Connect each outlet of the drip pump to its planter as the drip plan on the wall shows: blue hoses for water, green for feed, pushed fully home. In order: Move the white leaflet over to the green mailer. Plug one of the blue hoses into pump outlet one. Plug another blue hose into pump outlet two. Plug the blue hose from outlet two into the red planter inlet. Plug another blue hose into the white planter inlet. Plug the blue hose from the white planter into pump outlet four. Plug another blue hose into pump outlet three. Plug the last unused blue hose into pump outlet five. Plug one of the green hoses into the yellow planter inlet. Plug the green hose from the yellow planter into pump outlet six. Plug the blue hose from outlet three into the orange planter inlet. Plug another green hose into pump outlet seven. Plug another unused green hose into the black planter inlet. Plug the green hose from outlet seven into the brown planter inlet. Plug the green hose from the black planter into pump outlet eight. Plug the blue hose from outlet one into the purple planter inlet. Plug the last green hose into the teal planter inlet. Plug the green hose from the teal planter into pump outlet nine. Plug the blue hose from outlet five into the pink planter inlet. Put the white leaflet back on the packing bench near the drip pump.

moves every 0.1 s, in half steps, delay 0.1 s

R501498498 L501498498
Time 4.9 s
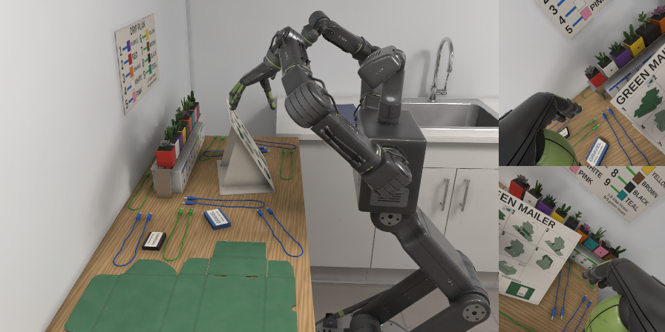C525 R537610683500600500401500515096t515488623i521606624m504606625r487607622l472604602e622600705 L504611593501600500599499486096t515512623i521394624m504394625r487393622l472396602e535587516

R501492498 L501492498
R501478498e500482500 L501480498e500482500
R501462498e500464500 L501464496e500464500
R501450496e500454500 L501450496e500454502
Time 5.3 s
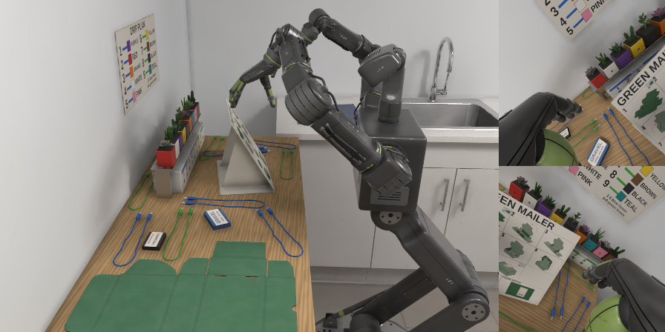C525 R537606683500600500401500515096t515488623i521606624m504606625r487607622l472604602e622596705 L504607593501600500599499486096t515512623i521394624m504394625r487393622l472396602e535583516

R501448496e500454498 L501448496e501454504
R501450498e500456498 L501450498e501456504
R501458498e500460500 L502458500e500458502
R501462498e500464502 L502462500e500460500
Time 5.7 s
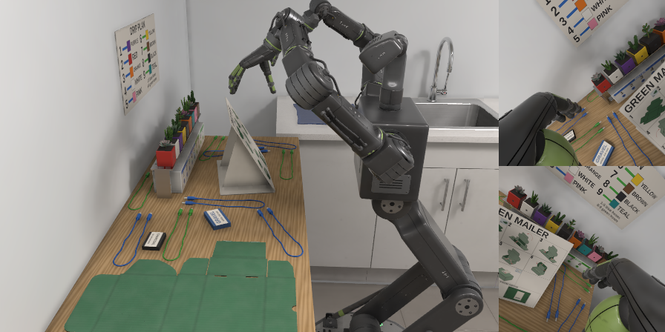C525 R537596683500600500401500515096t515488623i521606624m504606625r487607622l472604602e622586704 L504596593501600500599499486096t515512623i521394624m504394625r487393622l472396602e536573516

R501470498e501470506 L501472498e497464497
L501486496
hold
hold
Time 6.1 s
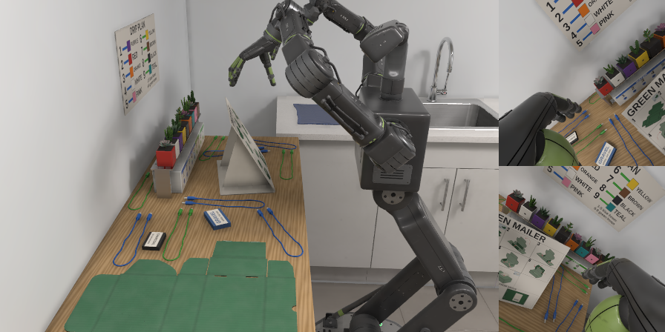C525 R537593683500600500401500515096t515488623i521606624m504606625r487607622l472604602e622583705 L504593593501600500599499486096t515512623i521394624m504394625r487393622l472396602e535569516

L503496497
hold
B500499500
B500494501
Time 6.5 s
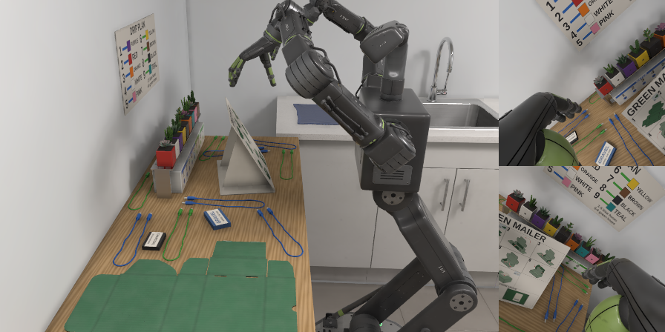C525 R537592683500600500401500515096t515488623i521606624m504606625r487607622l472604602e622582705 L504593593501600500599499486096t515512623i521394624m504394625r487393622l472396602e535569516

B500484503
B500472506
B500463508
B500455509
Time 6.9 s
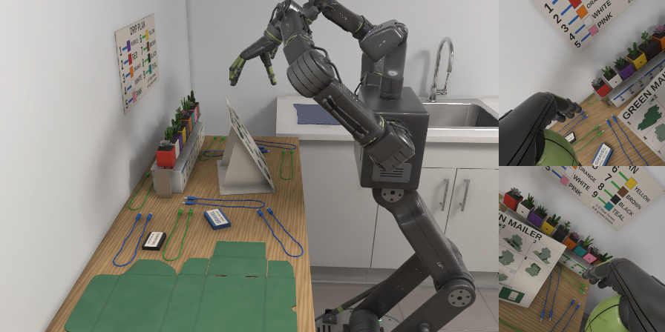C525 R537592691500600501401500513096t515488623i521606624m504606625r487607622l472604602e621583716 L505593600501600500599499487096t515512623i521394624m504394625r487393622l472396602e538569526

B500450510
B501447510
B501447510
B500449510
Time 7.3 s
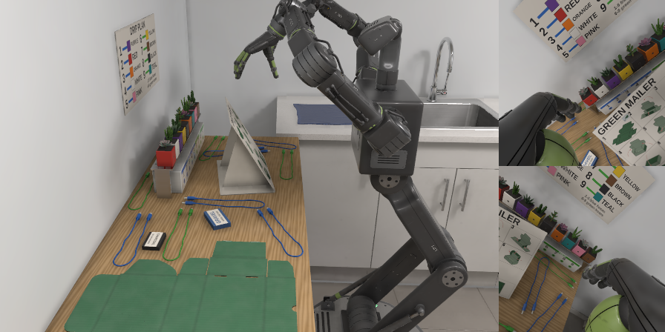C525 R537592715500600500401500510096t515488623i521606624m504606625r487607622l472604602e620582738 L508593624501600500600499491096t515512623i521394624m504394625r487393622l472396602e542569546

B500454510
B500460508
B500469506
B500479504
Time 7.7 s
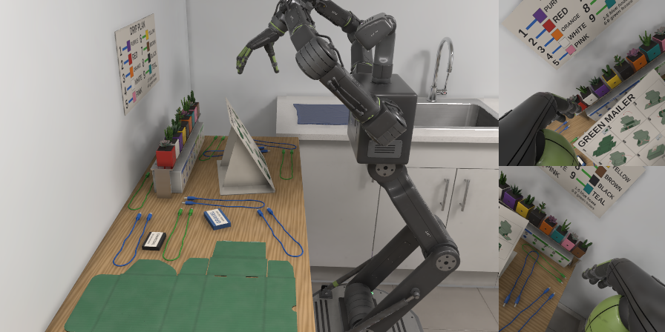C525 R536592729500600500400500508096t515488623i521606624m504606625r487607622l472604602e619582756 L509593637501600499600499493096t515512623i521394624m504394625r487393622l472396602e546569561

B500490502
hold
hold
hold
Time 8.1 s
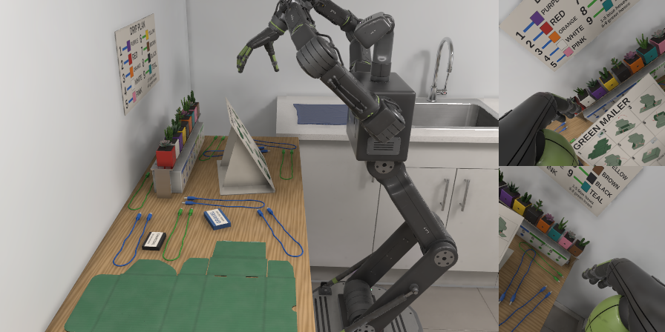C525 R536592729500600501400500508096t515488623i521606624m504606625r487607622l472604602e618582758 L509593637501600500600499493096t515512623i521394624m504394625r487393622l472396602e546569563

hold
hold
hold
hold
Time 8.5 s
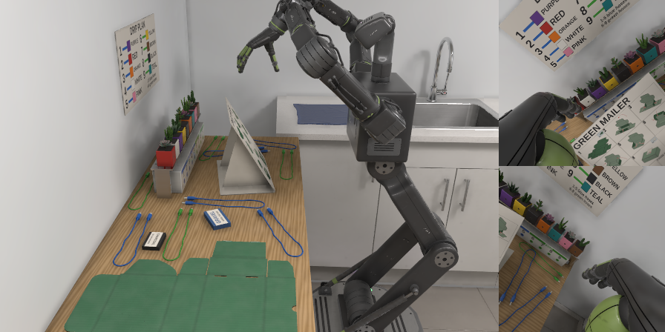C525 R536592731500600500400500508096t515488623i521606624m504606625r487607622l472604602e618583759 L509593639501600500600499493096t515512623i521394624m504394625r487393622l472396602e546569564

hold
hold
R488532491492506502500 L470528505504498489500t500498501i500502501m500502500r500502500l500502501
R474568485484510504500 L440556514505494476500t500489501i500512501m500512500r500512500l500509505
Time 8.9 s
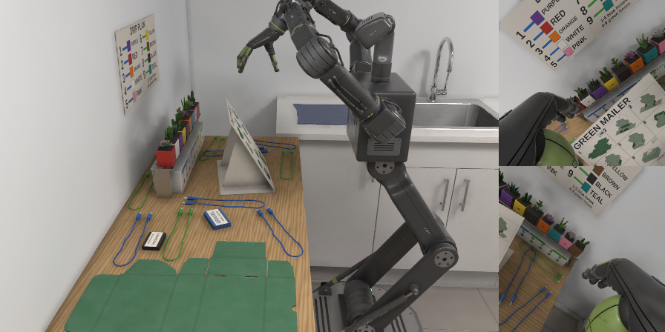C525 R535595729500600498400500509096t515488623i521606624m504606625r487607622l472604602e618584759 L507595638504600501600496494096t515512623i521395624m504394625r487394622l472396603e545570564

R464584486481512505500 L422570518503494470500m500512500r500512500l500508504
R463582484481512505500 L422570518504494472500t500487500i500512500m500512500r500512500l501507503
R467582481481512505500 L427570513505494476500t500488500i500511500m500512500r500512500l501511503
R470580478482512504500 L432566508504496483500t500487500i500512500m500512500r500512500l500513502
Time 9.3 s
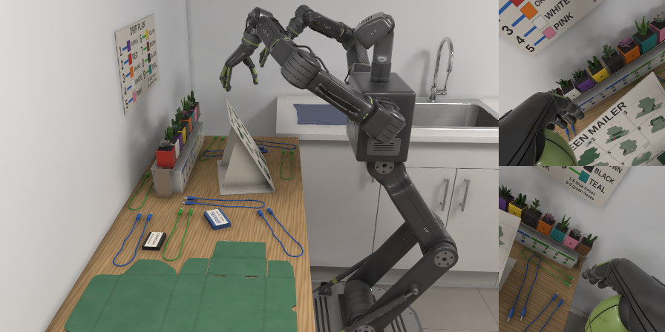C525 R527614726496599484402499518096t515488623i521606624m504606625r487607622l472604602e615594765 L491611643525597504597475498070t515496624i521411626m504410625r488410622l473410609e535581573

R472578478482512504500 L431564504t500487500i500511500m500512500r500512500l499511500e475538533
R471578480481512505500 L434560501502498500500t500494500i500501500m500501500r500505500l499502499e480532529
R467580483481512505500 L461536501t501481497i500508499m500504499r500505500l500501499
R467582483481512505500 L489512498t500501500i500501500m500501500l500501500
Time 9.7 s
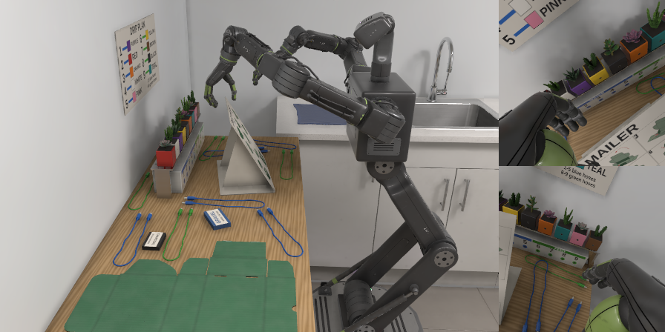C525 R519632722491595471404499527096t515488623i521606624m504606625r487607622l472604602e612604768 L478623644529596506596471499047t515482624i521420625m504418625r488420622l472419609e531588579

R469580482481512505500 Lt501486498i500511499m500507499
R473574482483510506500 Lt499506501i500501500m500503500
R485544487491506504500 Li500499500
R497514495 L501498498
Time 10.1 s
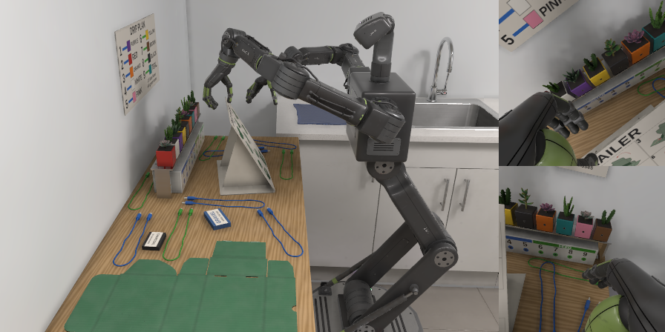C525 R513647718486591461406500533096t515488623i521606624m504606625r487607622l472604602e609609769 L478623644528596506596472499040t515480624i521425625m504424625r488423622l472421609e531588578

hold
hold
hold
hold
R501496498 L503496497
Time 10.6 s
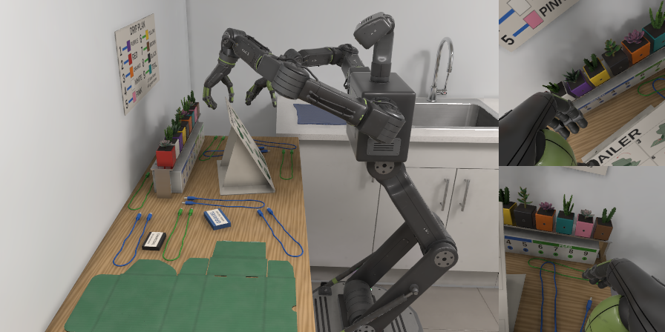C525 R513647718486591461406500534096t515488623i521606624m504606625r487607622l472604602e609609769 L478623644528596506596472499044t515483624i521423625m504424625r488423622l472421609e531588578

R503494497 L505496497
R503494497
hold
hold
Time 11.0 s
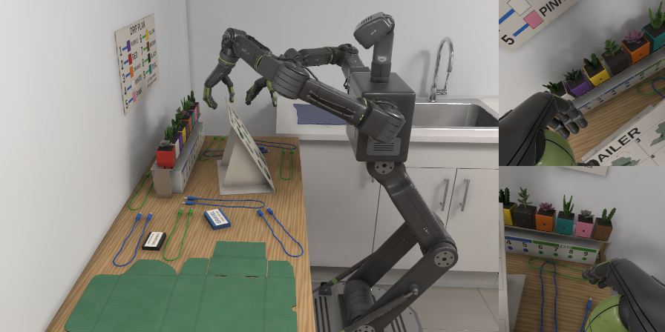C525 R513646718486591461406500534096t515488623i521606624m504606625r487607622l472604602e609609769 L478623644528596506596472499044t515483624i521423625m504424625r488423622l472421609e531588578

hold
L510512500t500495500i500505500m500504500r500505500l500504500
L521526501
L525534500i500505500m500504500r500505500l500504500
L523532501t500496500i500504500m500504500r500504500l500504500
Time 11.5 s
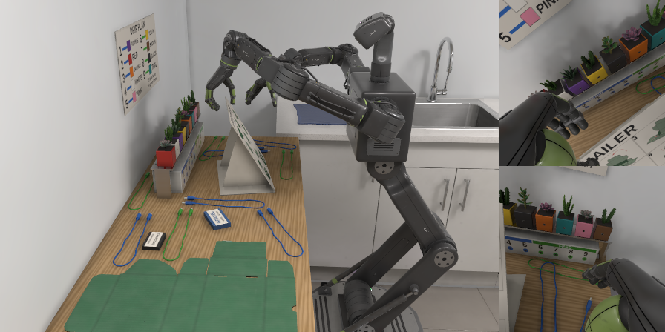C525 R513646718486591461406500534096t515488623i521606624m504606625r487607622l472604602e609608769 L481626645528596506596472499036t515479624i521428625m504427625r488427622l472425609e530589575

L523532501t501494499m500501500
L523530501t500498500i500501500m500502500
L515518501t501492498i500505499m500502500
L506504499t500502500i500500501m500499500
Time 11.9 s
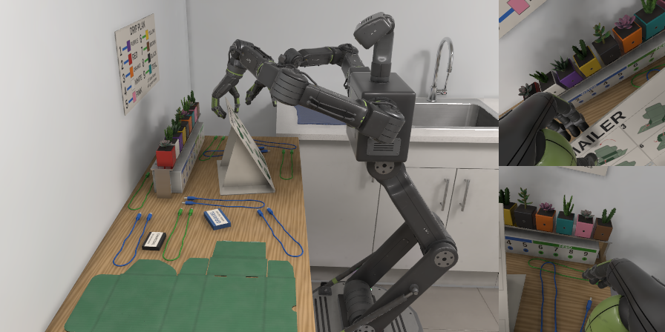C525 R513646718486591461406500534096t515488623i521606624m504606625r487607622l472604602e609608769 L485634645528596506596472499029t515474624i521431625m504430625r488430622l472428609e529592573

Lt500494499i500503499m500501500
Lt499500501i500503500m500504500r500505500l500505500
Li500505500
Lt500499501m500504500r500505500l500505500
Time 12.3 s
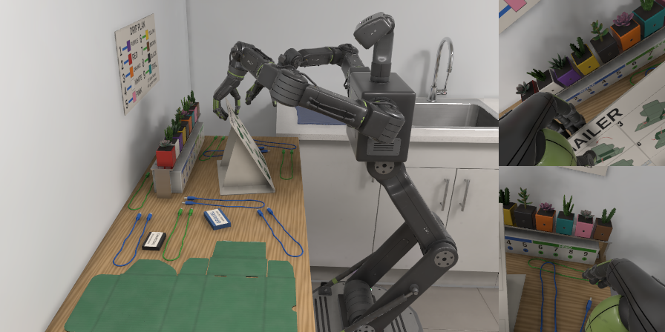C525 R513646718486591461406500534096t515488623i521606624m504606625r487607622l472604602e609608769 L485634645528596506596472499022t515471624i521435625m504432625r488433622l472431609e529592573

Lt500497500i500504500m500504500r500505500l500506500
Lt500497500i500505500m500504500r500505500l500506500
Lt500497500i500505500m500504500r500505500l500506500
Lt500497500i500505500m500504500r500505500l500506500
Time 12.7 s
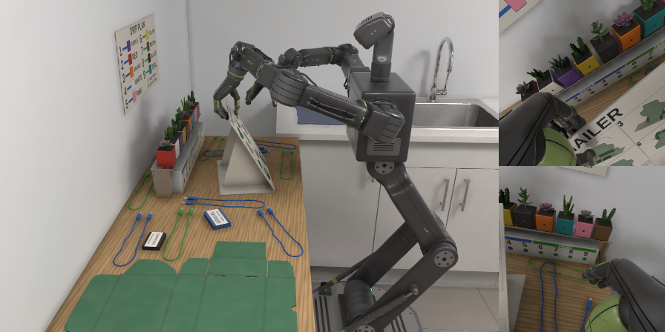C525 R513646718486591461406500534096t515488623i521606624m504606625r487607622l472604602e609608769 L485634645528596506596472499015t515469624i521440625m504437625r488439622l472438609e529592573

Lt500496500i500505500m500504500r500505500l500506500
Lt500496500i500505500m500504500r500505500l501506500
Lt500496500i500501499m500504500r500506500l501505500
Lt500496500i500499499m500504500
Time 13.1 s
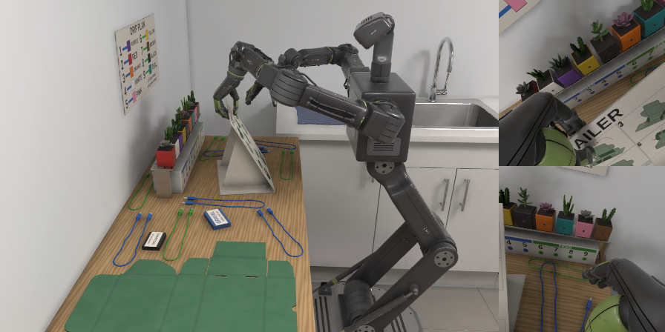C525 R513646718486591461406500534096t515488623i521606624m504606625r487607622l472604602e609608769 L485634645528596506596472499005t515464624i521445626m504442625r488445622l472445610e529592573

Lt500496500m500504500
Lt500496500m500504500
Lt500498499m499500500
Lt501488495i500506498m500502498r500503499
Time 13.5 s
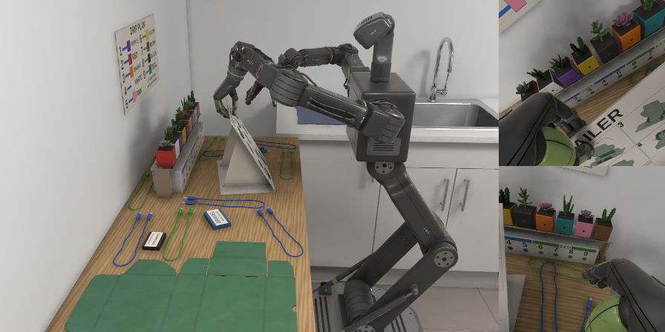C525 R513646718486591461406500534096t515488623i521606624m504606625r487607622l472604602e609609769 L485634645528596506596472499001t515461625i521444625m504446625r487448622l472447610e529592573

Lt502478490i499511496m500505497r501504498l500501499
Lt503474488i499513495m501507497
L501498498500500500500t503476489r501504498
L510492498r500505498l501502500
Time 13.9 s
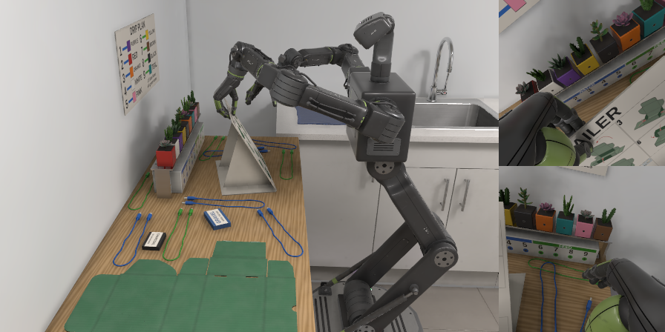C525 R513646718486591461406500534096t515488623i521606624m504606625r487607622l472604602e609609769 L485634645528596506596472499000t516458623i521445625m504447625r488449622l472447609e529592573

L524486498i499513494l501501500
L535480500
L537478500m500506496r501504498
L537478502e510480498
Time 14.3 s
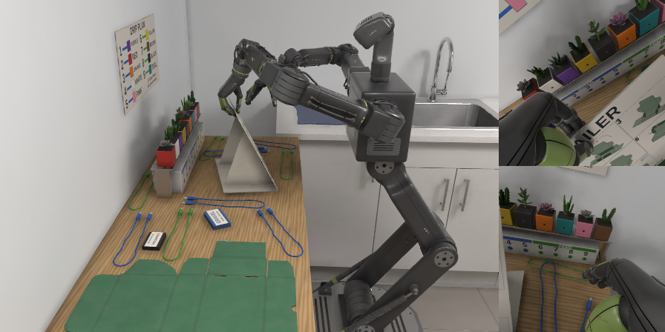C525 R513646718486591461406500534096t515488623i521606624m504606625r487607622l472604602e609609769 L491631646528596506596472499000t516459623i521445624m504447625r487450622l473448609e530590571

L535478502
L533472501
L527462500
L518450500
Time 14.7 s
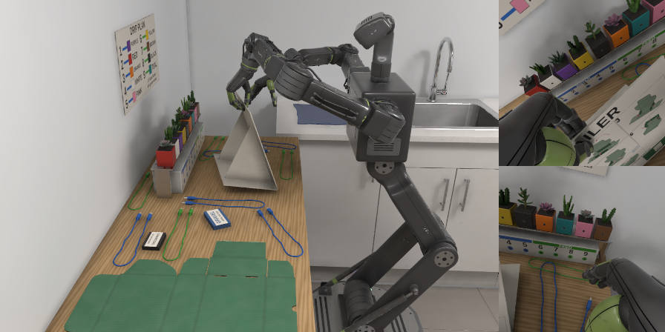C525 R513646718486591461406500534096t515488623i521606624m504606625r487607622l472604602e609608769 L498625646528596506596472499000t516459623i521445624m504448624r488451621l473448609e533585570

L510440498
L506434499
L503434497t501476489i499514494m501505498r500501500
L501448498
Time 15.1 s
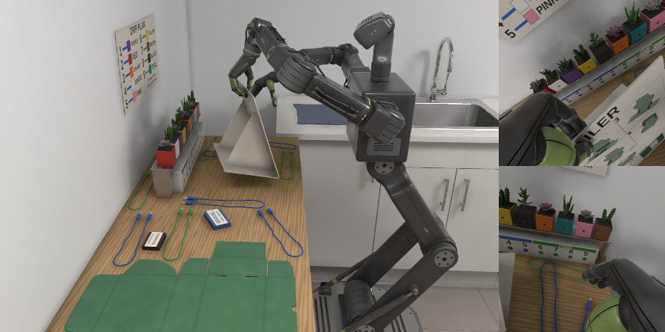C525 R513646718486591461406500534096t515488623i521606624m504606625r487607622l472604602e609608769 L499612647528596506596472499000t516459623i520445624m504448624r488451621l473448609e535580573

L501474498
L501492496
hold
hold
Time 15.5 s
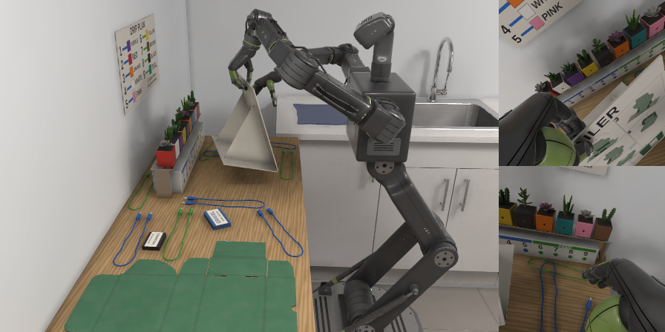C525 R513646718486591461406500534096t515488623i521606624m504606625r487607622l472604602e609608769 L499609646528596506596472499000t516458623i519445624m505447624r487451621l473448609e536579574

hold
hold
B498503499
B496510496
